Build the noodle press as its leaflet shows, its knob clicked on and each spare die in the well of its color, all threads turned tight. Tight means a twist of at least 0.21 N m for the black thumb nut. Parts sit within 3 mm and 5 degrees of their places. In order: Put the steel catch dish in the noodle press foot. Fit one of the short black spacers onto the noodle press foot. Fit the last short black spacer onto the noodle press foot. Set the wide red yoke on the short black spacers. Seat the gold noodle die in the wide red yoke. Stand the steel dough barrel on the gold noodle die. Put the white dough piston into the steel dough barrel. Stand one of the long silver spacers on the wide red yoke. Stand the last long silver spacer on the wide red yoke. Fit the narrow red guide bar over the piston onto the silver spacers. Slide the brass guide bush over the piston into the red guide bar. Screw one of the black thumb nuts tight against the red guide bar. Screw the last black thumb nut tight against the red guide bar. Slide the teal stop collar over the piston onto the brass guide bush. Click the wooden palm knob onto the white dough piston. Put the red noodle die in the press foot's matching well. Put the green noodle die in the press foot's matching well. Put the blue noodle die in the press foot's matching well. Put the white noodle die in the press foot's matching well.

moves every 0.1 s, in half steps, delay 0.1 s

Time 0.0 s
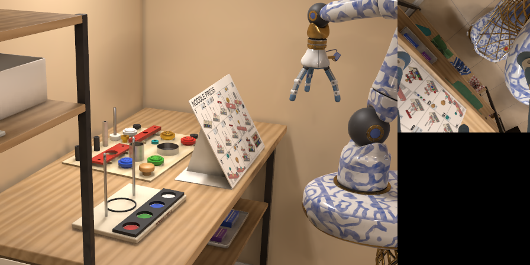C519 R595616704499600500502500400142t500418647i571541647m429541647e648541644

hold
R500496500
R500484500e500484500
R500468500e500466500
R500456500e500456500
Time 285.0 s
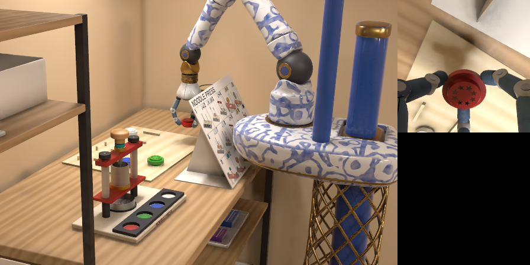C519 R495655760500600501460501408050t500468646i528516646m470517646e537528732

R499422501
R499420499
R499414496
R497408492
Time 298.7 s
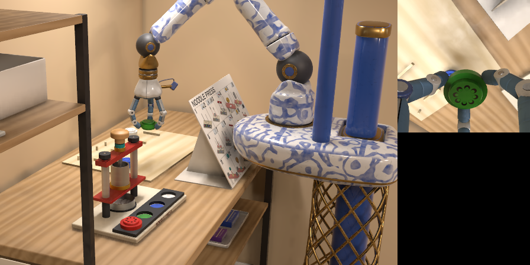C519 R462639698500600501493501400050t500469646i530517646m470517646e525529714

R475438423
R483450414
R503466408
R524478403
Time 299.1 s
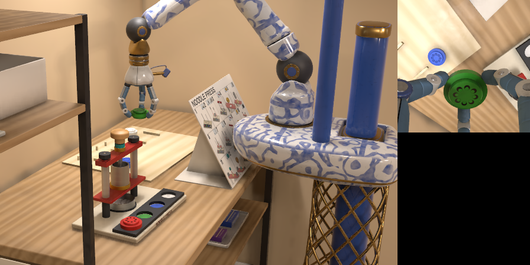C519 R458626680500600501493501400050t500469646i530517646m470517646e525527707

R545492410
R558504417e517488474
R565514418
R565518421
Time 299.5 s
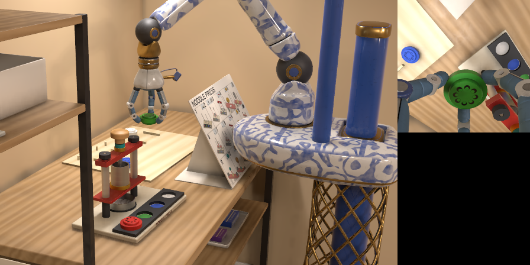C519 R468625660500600501493501400050t500469646i530517646m470517646e528524699

R561524420
R552528417
R535532409i486493496
R517534405
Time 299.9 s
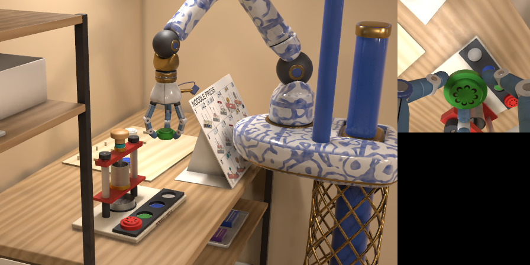C519 R481632639500600501493501400050t500469646i530517646m470517646e527525688

R496534404
R479536407
R466544414
R459552421
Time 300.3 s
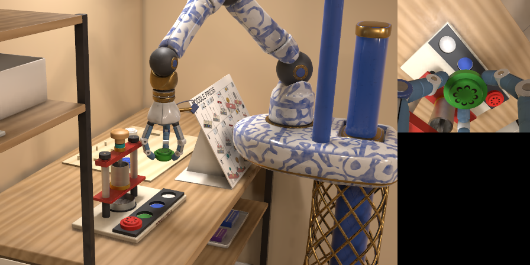C519 R477641619501600501493501400050t500469646i529518646m470517646e517537674

R458566431
R461576445
R468582461
R478580476
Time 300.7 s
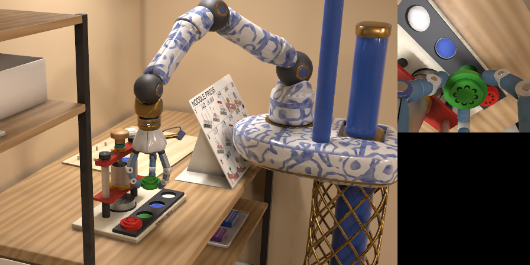C519 R470655607501600501493501400050t500469646i529518646m470517646e511550665

R487564490
R494544497
R499520501
R499506501
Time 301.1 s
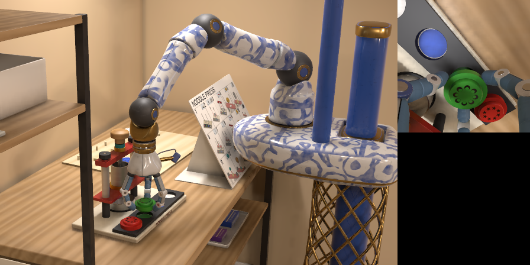C519 R468667604501600501493501400050t500469646i529518646m470517646e507561660

hold
hold
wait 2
R500500503
R499504501499500499500
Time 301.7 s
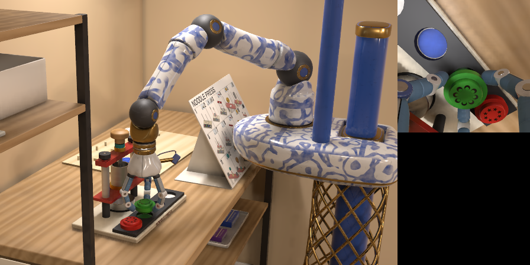C519 R467668604500600500493500400050t500469646i529518646m470517646e507561660

R499506501
R499508501
R500508500
R500508500499500501500
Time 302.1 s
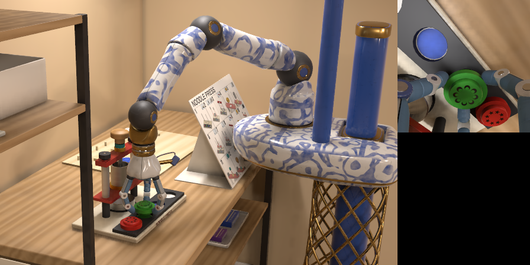C519 R467669604501600500493500400050t500469646i529518646m470517646e506562660

R500508500
R501508501
R500506500
hold
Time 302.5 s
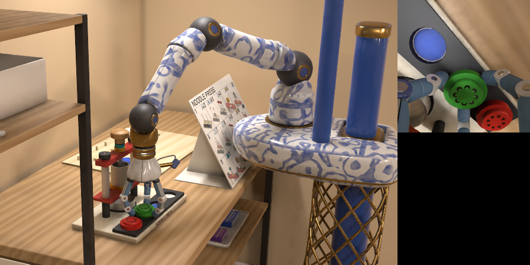C519 R467671604501600499493499400050t500469646i529518646m470517646e506563660

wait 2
Rt500505499i493496498m507496498
Rt500499500i499500500m501500500
Ri501500500m499500500
Rt500499500i501501500m499501500
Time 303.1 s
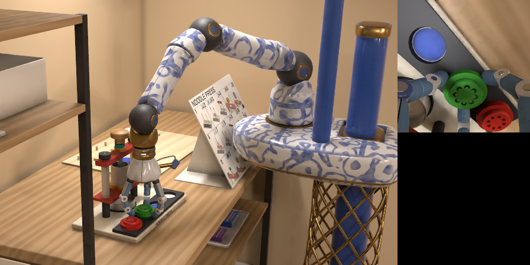C519 R467671604501600499493499400051t500469647i530518646m470518646e506563660

Rt500498500i502501500m498501500
Rt500498500i502502500m498502500
Rt500491500i506503500m493504500
Ri505502500
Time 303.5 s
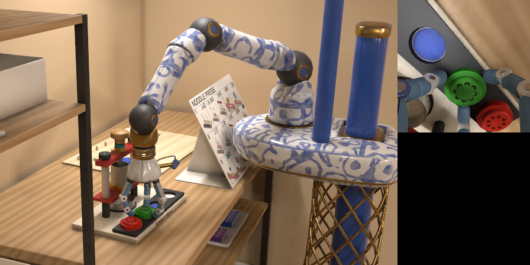C519 R467671604500600499493499400057t500466647i532519647m467519646e506563660

Ri503501500
Rm498501500
R501490501
R501474501
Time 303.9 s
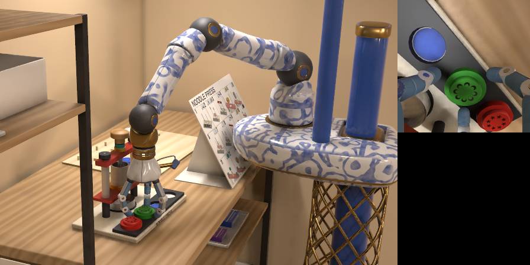C519 R467671604501600499493499400069t500458647i536521647m462522646e506563660

R500452500m501499500
R499428501
R499410501
R500400503
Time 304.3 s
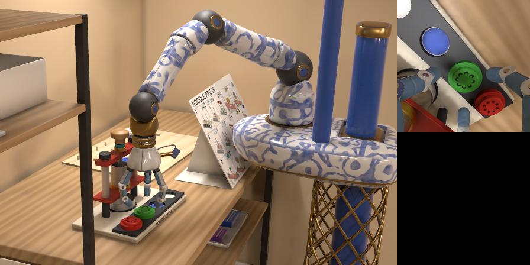C519 R467661605500600499493499400068t500458647i536521647m463522646e508557662

R499398507
R497396511m501500500
R495394517
R492394523501500499500
